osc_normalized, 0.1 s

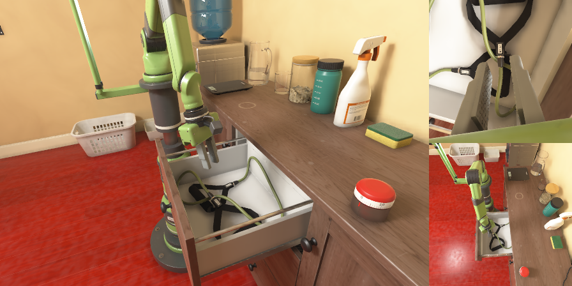R 424 51 206, 18 14 -97, 51 -86 -3, 24. Camera 931 -105 578, -83 27 -49, 34 94 -6

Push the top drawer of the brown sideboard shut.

[-0.014, -0.117, 0.071, 0.038, -0.038, 0.106, 0.61]
